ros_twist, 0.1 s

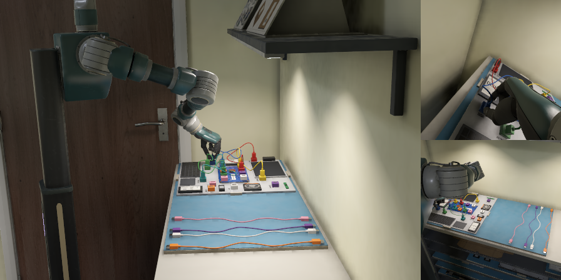R 526 93 55, 9 14 -99, 94 -33 5, 2, tips 16 35 124, 16 59 125, 7 45 62, -10 43 56, -22 42 51. Camera -222 -1780 593, 36 91 -23, 93 -37 -3

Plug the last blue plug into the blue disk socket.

twist: {linear: {x: 0.005, y: -0.005, z: -0.005}, angular: {x: 0.10, y: 0.31, z: 0.00}}
gripper: {position: 0.000}
thumb: {thumb_x: 0.000, thumb_y: 0.000, thumb_z: 0.000}
index: {index_x: 0.000, index_y: 0.000, index_z: 0.000}
middle: {middle_x: 0.000, middle_y: 0.000, middle_z: 0.000}
ring: {ring_x: 0.000, ring_y: 0.000, ring_z: 0.000}
little: {little_x: 0.000, little_y: 0.000, little_z: 0.000}
